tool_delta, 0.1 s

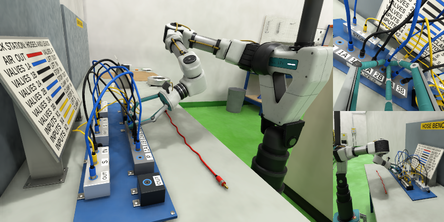R -112 277 593, -79 50 -34, -39 -1 92, 7, tips 0 -16 199, 5 4 198, -6 4 197. Base. Camera 354, 2 35 94, 100 -6 0

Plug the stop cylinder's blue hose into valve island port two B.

R499500500500500500518t500533486i488477490m513478490 B500500500
